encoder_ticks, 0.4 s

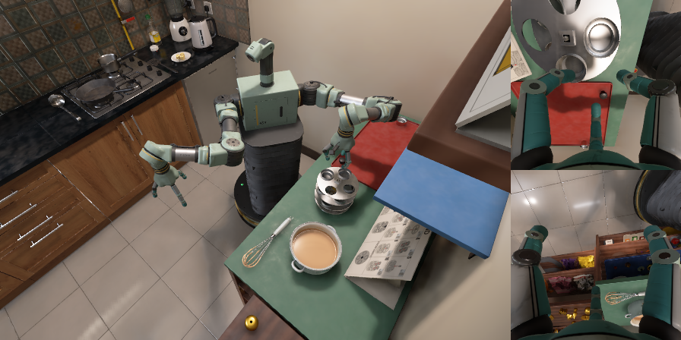R joints 98 -4 74 94 31 134 -52, 426 -485 188, 0 0 -100, 0 100 0, 142, tips 0 -82 147, 71 41 147, -71 41 147. L joints 98 48 -71 116 -129 142 -94, 417 232 200, 1 0 -100, -35 -94 0, 69, tips 0 43 146, 37 -21 146, -37 -21 146. Torso joints 246. Base. Camera 1110 -202 1069, -63 6 -77, 17 98 -6
3158,1999,2892,3121,2406,3572,1458,142,0,-82,147,71,41,147,-71,41,147,3160,2594,1243,3369,577,3658,978,69,0,43,146,37,-21,146,-37,-21,146,246,0,0,2048

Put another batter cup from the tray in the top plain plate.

3158,1999,2892,3120,2406,3572,1459,142,0,-82,147,71,41,147,-71,41,147,3162,2834,1260,3477,595,3688,966,69,0,43,146,37,-22,146,-37,-21,146,245,0,0,2048
